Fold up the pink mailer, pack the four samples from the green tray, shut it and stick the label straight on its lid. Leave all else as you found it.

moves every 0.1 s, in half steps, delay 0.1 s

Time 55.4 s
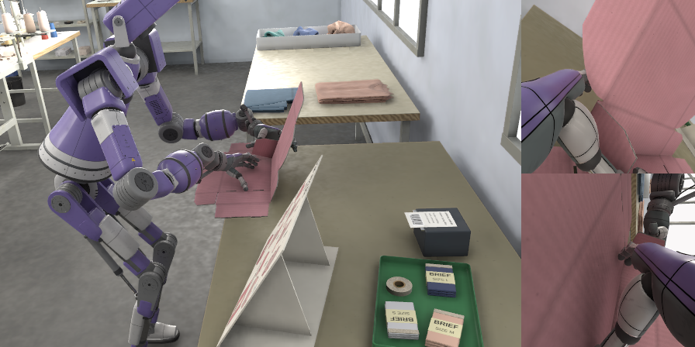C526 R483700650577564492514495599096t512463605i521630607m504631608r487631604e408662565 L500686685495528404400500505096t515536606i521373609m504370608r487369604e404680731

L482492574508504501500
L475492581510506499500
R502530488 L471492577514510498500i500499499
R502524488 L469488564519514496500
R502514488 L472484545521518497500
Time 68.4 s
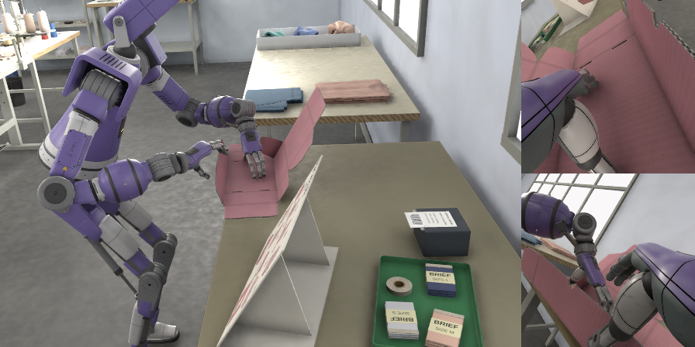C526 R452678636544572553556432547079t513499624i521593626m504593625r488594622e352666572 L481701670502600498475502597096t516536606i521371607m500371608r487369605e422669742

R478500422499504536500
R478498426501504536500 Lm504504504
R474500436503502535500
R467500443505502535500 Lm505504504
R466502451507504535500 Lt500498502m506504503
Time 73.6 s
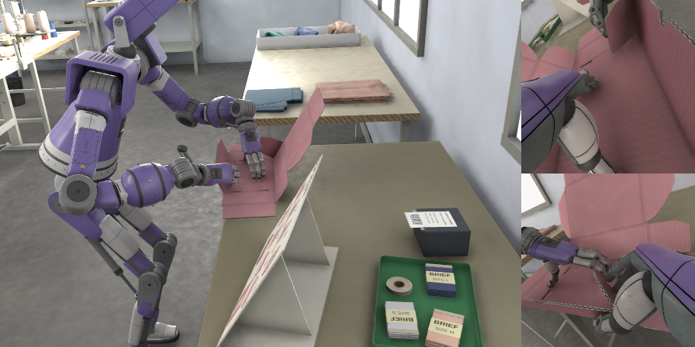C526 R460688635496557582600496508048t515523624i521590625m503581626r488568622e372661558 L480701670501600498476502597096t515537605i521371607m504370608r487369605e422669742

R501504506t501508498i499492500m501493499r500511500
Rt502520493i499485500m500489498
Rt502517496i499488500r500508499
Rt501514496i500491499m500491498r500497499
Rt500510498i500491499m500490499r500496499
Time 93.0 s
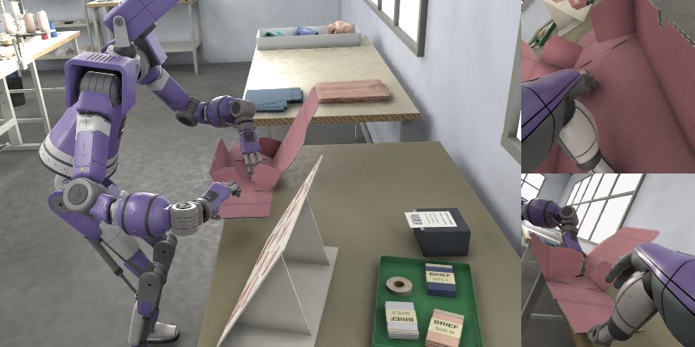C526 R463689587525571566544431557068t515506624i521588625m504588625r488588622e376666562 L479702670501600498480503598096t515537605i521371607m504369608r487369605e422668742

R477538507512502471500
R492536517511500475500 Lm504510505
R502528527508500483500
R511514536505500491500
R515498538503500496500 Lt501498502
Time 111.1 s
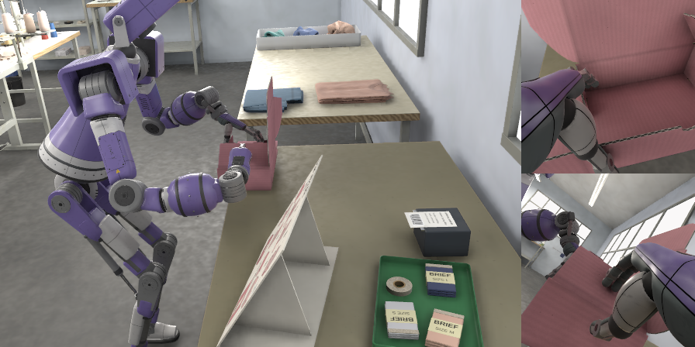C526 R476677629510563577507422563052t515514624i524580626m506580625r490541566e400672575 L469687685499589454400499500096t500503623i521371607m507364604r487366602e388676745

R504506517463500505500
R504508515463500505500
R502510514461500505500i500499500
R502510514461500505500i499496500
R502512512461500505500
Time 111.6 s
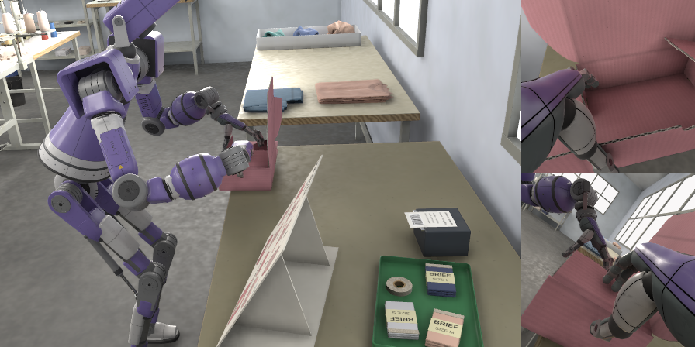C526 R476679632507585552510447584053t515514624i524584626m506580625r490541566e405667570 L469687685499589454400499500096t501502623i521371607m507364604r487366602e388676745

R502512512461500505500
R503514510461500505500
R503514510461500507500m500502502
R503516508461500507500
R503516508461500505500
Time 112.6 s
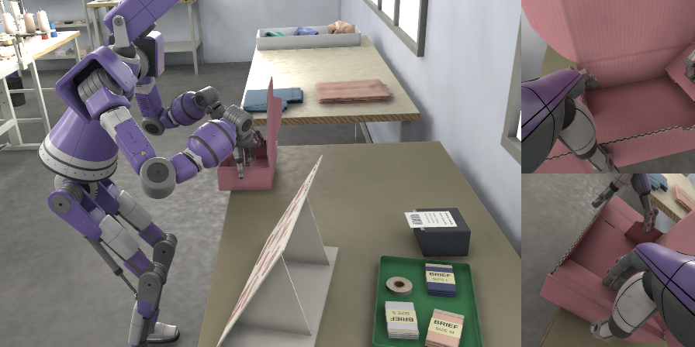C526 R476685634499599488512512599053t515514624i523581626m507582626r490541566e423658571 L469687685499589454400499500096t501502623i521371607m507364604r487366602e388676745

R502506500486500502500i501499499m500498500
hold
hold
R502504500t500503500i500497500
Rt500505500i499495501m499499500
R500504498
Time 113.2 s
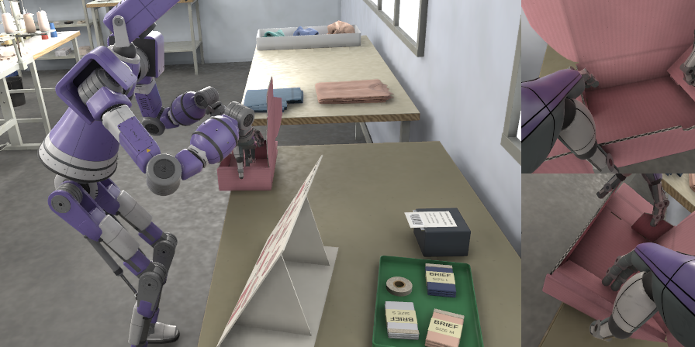C526 R476685634498598480512520597052t515514624i524579625m507581626r490541566e427657573 L469687685499589454400499500096t501502623i521371607m507364604r487366602e388676745

R500504498t500504500i500501500
R500504498502500500500t500504500
R502506498t500504500
R500506498502498500500t500504500
Rt500504500
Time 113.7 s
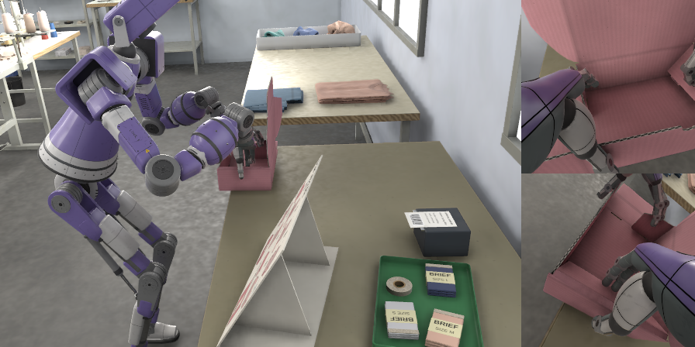C526 R476686634498598481512519597045t515521625i524579625m506581626r490541566e426657573 L469687685499589454400499500096t501502623i521371607m507364604r487366602e388676745

R500504498t500504500
R500506498502500500500t500504500
R500506498t500504500
R500506498t499504500
Rt499503500
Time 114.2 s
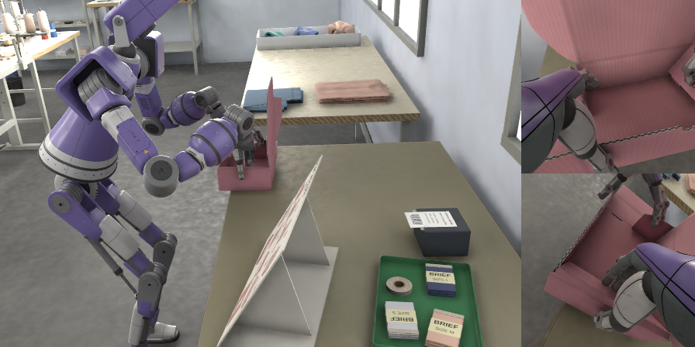C526 R476687634499598483511517598039t516526625i524579625m506581626r490541566e425657572 L469687685499589454400499500096t501502623i521371607m507364604r487366602e388676745

R500506498502500500500t500504500
Rt501505498i500497500m500496499r500500499
R500506498t501506498i499496500r500500498
R500506498502498500500i499495500m500495499r500500497
Rt500506499
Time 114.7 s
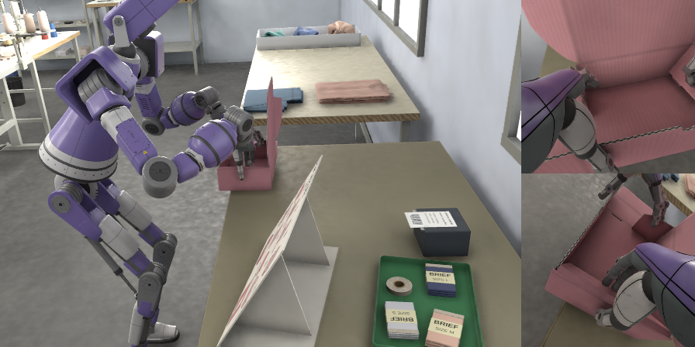C526 R476687633499599484511516598034t515530624i524578625m506580625r490541566e424658572 L469687685499589454400499500096t501502623i521371607m507364604r487366602e388676745

R500504500t501507498i500496499m500496499r500500498
R500504500t501508498i500495499r500500498
R500506500502500500500t501509497m500496499
R500506500t501509498i500495500
R500504500502498500500t501510498i500494500m500496500r500501499
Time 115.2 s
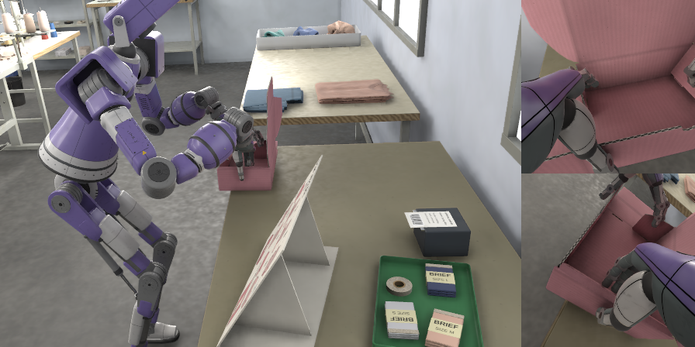C526 R476688633499599485511515598030t515532623i523576625m506577625r490541562e423658571 L469687685499589454400499500096t501502623i521371607m507364604r487366602e388676745

R500504500502498500500t502510497i500494499m500495499
R500506500t502512497i500493499m500495499r500501499
R500506502502500500500t502513497i500492499m500494499r500500499
R500506502504500501500t502513496r500500499
Rt503515496i499492499m500495499r500500499
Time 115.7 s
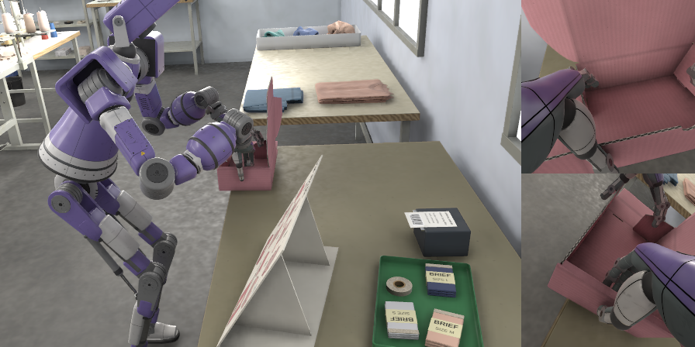C526 R475688632499599486510514599023t515535623i523573625m506573624r490542561e422658570 L469687685499589454400499500096t501502623i521371607m507364604r487366602e388676745

Rt503517495i499492499m500495499r500500499
R500506502502498500500t503518494i499492498m500495499r500500499
Rt504519493i499492498m500494499r500500499
R499506504504500501500t504520492i499491497m500494498r500500499
R499506504t504521492
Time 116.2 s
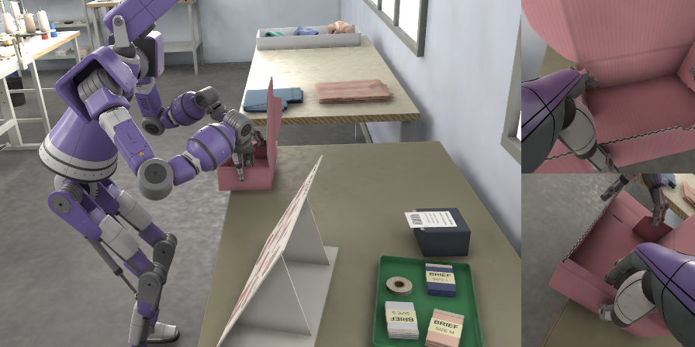C526 R475688632500599488510512599016t514537623i523568624m506568624r490542559e422658570 L469687685499589454400499500096t501502623i521371607m507364604r487366602e388676745

Rt504522491i500493498r500500499
R499506504504498503500t504523490m500497499
Rt504523490i500493498m500496499r500500499
R499506504504500501500t504524489i499493498
Rt505525489i499493498r500500499
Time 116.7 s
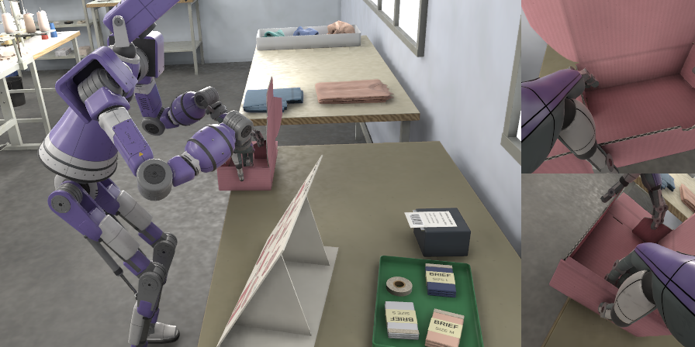C526 R475688631500599490509510599010t515539622i523564623m506565623r490543558e421658569 L469687685499589454400499500096t500502623i521371607m507364604r487366602e388676745

R497508504504500501500t505525488i499493498m500497499
Rt505526488m500497499
R499508504504500503500t505526487i499493498m500497499r500499499
R499508504504500503500t505528487i499491498m500495499
hold
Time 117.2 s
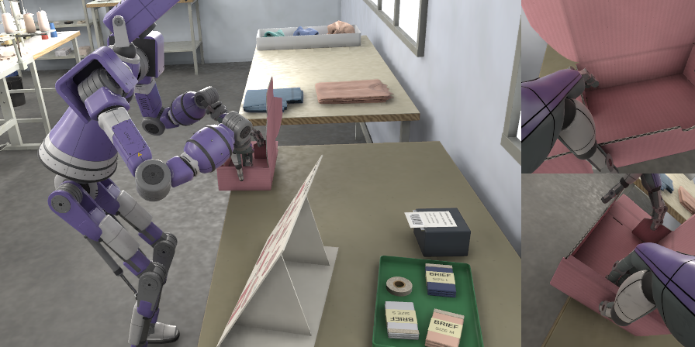C526 R475688631500600491509509599006t515541622i523562623m506563622r490544557e420658569 L469687685499589454400499500096t500502623i521371607m507364604r487366602e388676745

hold
Rt505527486i499493497m500497499
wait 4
Rt505522490i500495498m500499500r500499499
R499510506t504519492i500496499m500501501
R499512506504502503500t504517493i500497499m500502501
R499516506t504515494i500498500m500503501
R497522508504502503500t504515494i500499499m500499498
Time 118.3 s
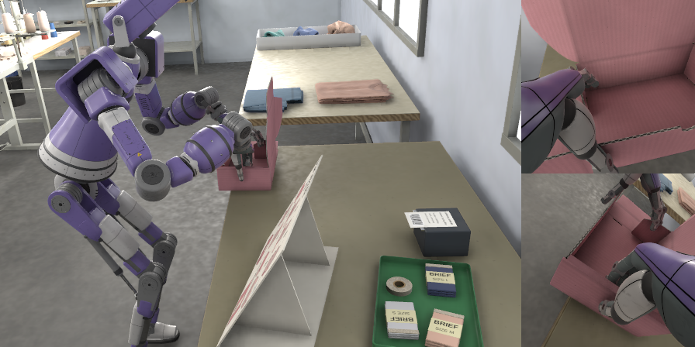C526 R475688631501600492509508599006t515541623i523561624m506563624r489544556e420658569 L469687685499589454400499500096t500502623i521371607m507364604r487366602e388676745

R497530508504502503500t502515494m500499498
R497534508504502503500t502515494m500499499
R495538505t502515494i499499500
R495540505503502504500i499500501
R496540503t502516494
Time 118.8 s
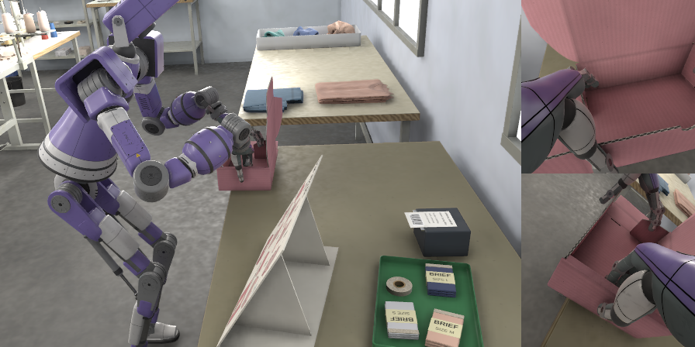C526 R475689632502600494510506599010t515537623i523561623m506562622r489543554e419659569 L469687685499589454400499500096t500502623i521371607m507364604r487366602e388676745

R496540503
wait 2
R494538501t502518494
R494534501
R494532501
R494528501
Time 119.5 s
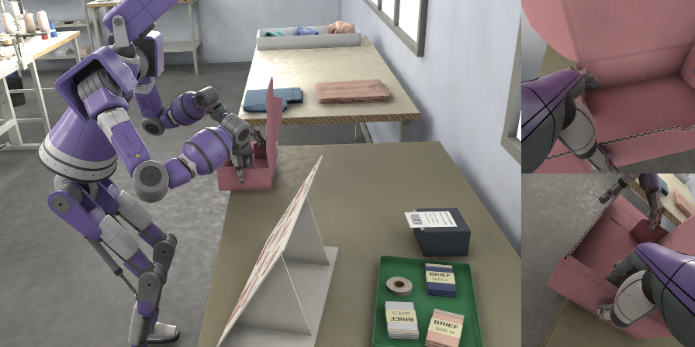C526 R475689632503600494510506599012t515536624i522562624m506563623r489543553e419659569 L469687685499589454400499500096t500502623i521371607m507364604r487366602e388676745

R494522501
R494520503
R496518503
R496516503
hold
R496518503
hold
Rt502520493i500497499m500498500
Rt504530486i499491496m500493497r500500502
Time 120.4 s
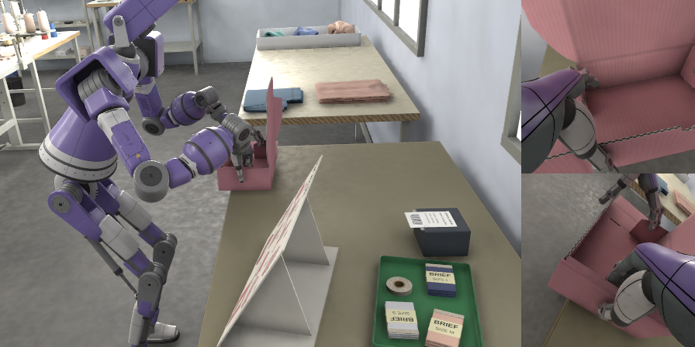C526 R475689632502600494510506599011t515537624i522563624m506563623r489543554e419659569 L469687685499589454400499500096t500502623i521371607m507364604r487366602e388676745

Rt504532485m500492497
Rt505533485i499490497m500492497
hold
Rt505532484
hold
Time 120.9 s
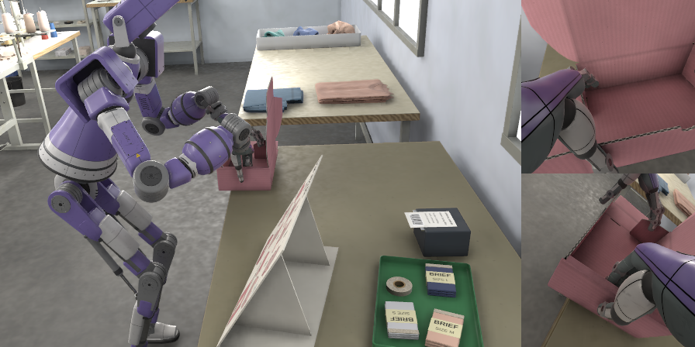C526 R475689632502600494510506599007t515538624i522560623m506560622r489543554e419659568 L469687685499589454400499500096t500502623i521371607m507364604r487366602e388676745

hold
hold
R495520505
R495522505
R495526505
R495528505
hold
R495530505
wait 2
Rt503527488i500496498m499498498
Rt503522491i500498499m499500500
R495532505t502519493i500500499m500501500
R495534505t502517494i500501500m500502501
R496534503t502515495m500502501
R496536503t501514495i500502501m500503501
Rt501514496
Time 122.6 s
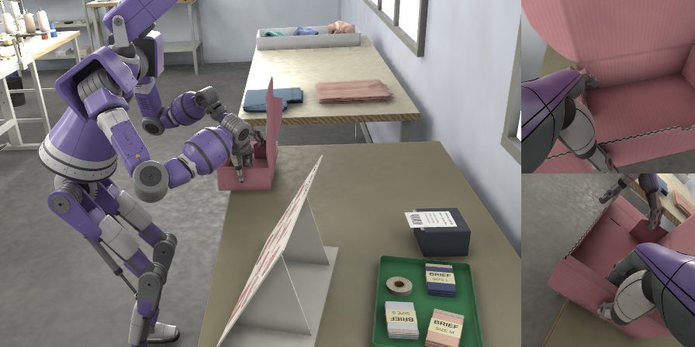C526 R475689632503600494510506599010t515537624i523561623m506562623r489543554e419659569 L469687685499589454400499500096t500502623i521371607m507364604r487366602e388676745

Rt501513496
Ri500501500m500501500
Rt501513496
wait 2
R504502501500500500500t501513496 L504502501500500500500
hold
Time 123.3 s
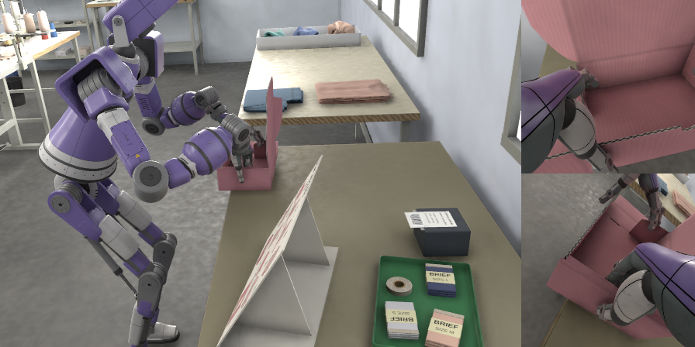C526 R475689632503600494510506599013t515535624i523563624m506564623r489543553e419659569 L469687685499589454400499500096t500502623i521371607m507364604r487366602e388676745

Ri500501500
Rt501510497i500499500
Lm493504502
Rt501511497i500498500
Rt502520492i499493498m500495498r501499502
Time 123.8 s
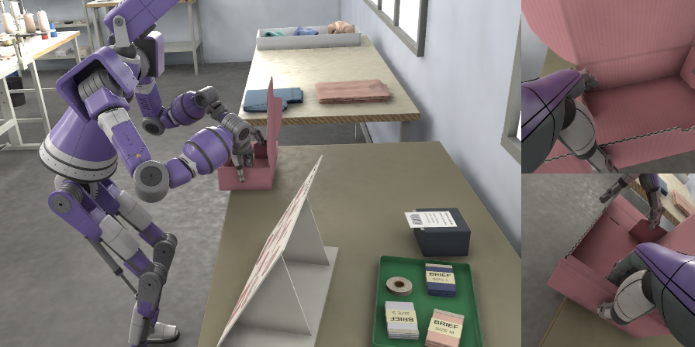C526 R476689632504600494510506599012t515537624i523564624m506565623r489544555e419659568 L470687686500589455400500500096t500502623i521371607m505366606r485368604e388676745

Rt504531485i499488496m500490496
Rt504532484i499488496m500490496
Rt504533484r500500501
Rm500494498
Rt504533483
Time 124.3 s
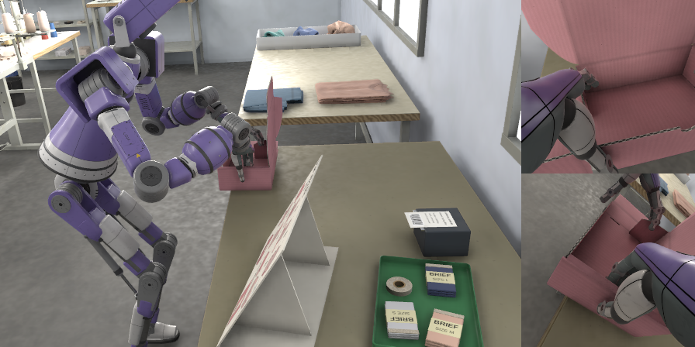C526 R476689632504600493510506599005t516539624i523559623m506559622r490544555e419659568 L470687686500589454400500500096t500502623i521371607m505366606r485368604e388676745

hold
R499508504
R497512504503502504500
R496514503503502506500
R493520505503502508500
R491524505505502509500
R491528505505502509500m499495497
R489532505t504533483
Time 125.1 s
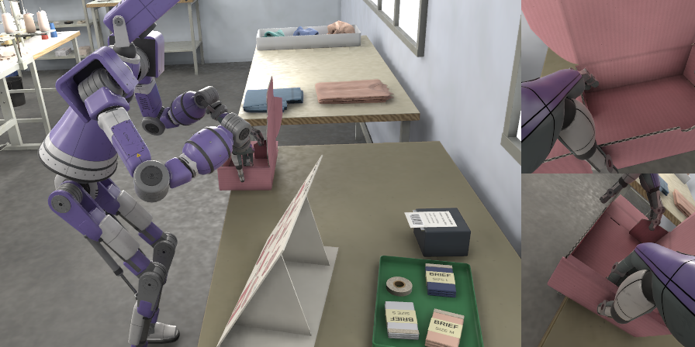C526 R476689632503600494510506599004t515539624i523558623m506558622r490544555e419659568 L470687686500589454400501500096t499502623i521371607m505366606r485368604e388676745

R489534505503502510500
R487536504m500496498
hold
hold
Rt504531485i499496498m500498499r500500501
Rt503526489i500499500m500500501
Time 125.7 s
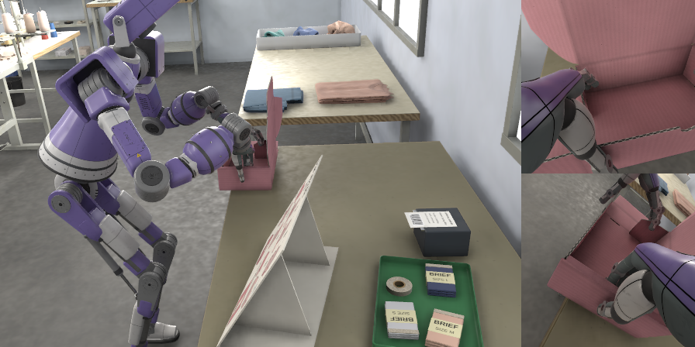C526 R476689632502600494510506599004t515538624i523557622m506557621r490544554e419659569 L470687686500589454400501500096t499502623i521371607m505366606r485368604e388676745

R488538502t503522491i500501500m500502501
R488540502t502519493i500502501m500503501
Rt502518494i500502501m500503501
R488540500t502516495i500503501m500503501
R488540500t502516495m500503501r500500502
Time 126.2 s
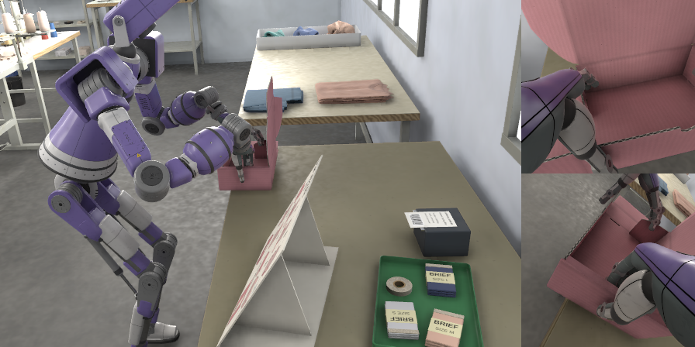C526 R476689633502600494510506599009t515536625i522559624m506560623r490543554e419659569 L470687686500589454400501500096t499502623i521371607m505366606r485368604e388676745

Rt502515495
Rt502514495i501501500
hold
Rt502514496
R502502498500500500500i500501500 L502502500500500500500
hold
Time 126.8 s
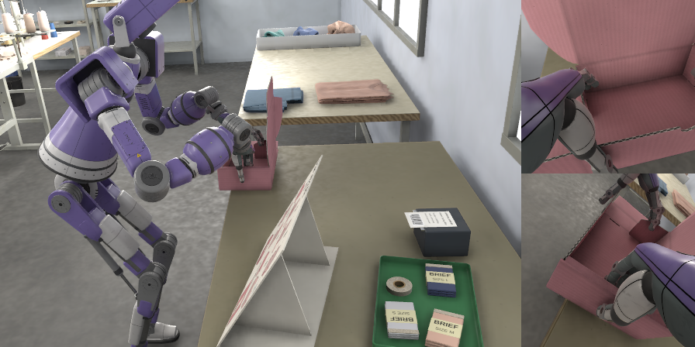C526 R476689633502600494510506599012t515535625i523561624m506563623r490543553e419659569 L470687686500589454400501500096t499502623i521371607m505366606r485368604e388676745

R502504502t501513496
hold
L500502498
Rm500501500
Rt502521492i499496499m500497499r500499502
Rt504531485i499490497m500491496
Rt504533483i499489496m500490496r500499501
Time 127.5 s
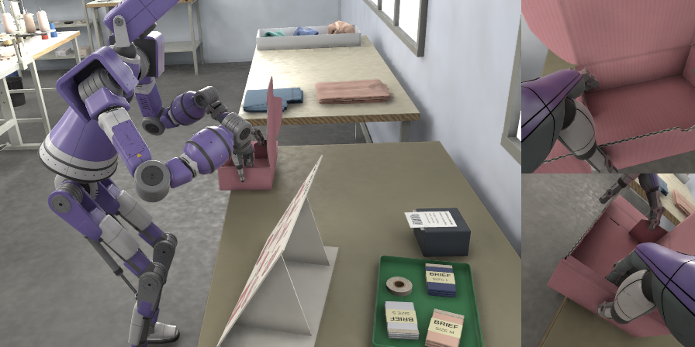C526 R476689632503600494510506599009t515538624i523562624m506563623r490544555e419659569 L470687686501589455400501500096t499502623i521371607m505366606r485369604e388676745

Rt504534483i499491497
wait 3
R499508504
R497510504503502504500
R496514503
R494520503503502506500t505534482
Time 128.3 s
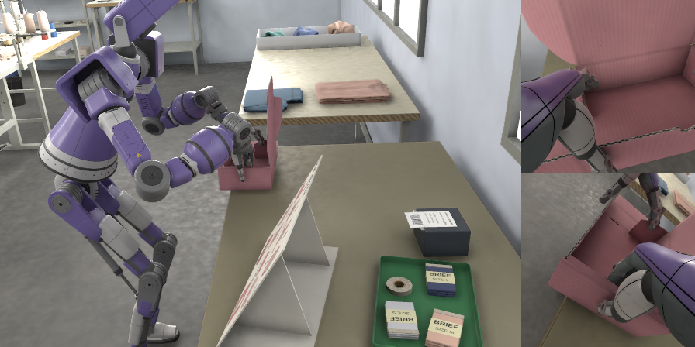C526 R476688632503600494510506599004t515539624i523558623m506558622r489544555e419659569 L470687686501589455400501500096t499502623i521371607m505366606r485369604e387676745

R492524503m499495498
R490528503503502506500t505534483m499494498
R490532503503502508500
R488534502r500500501
R488536502503502508500
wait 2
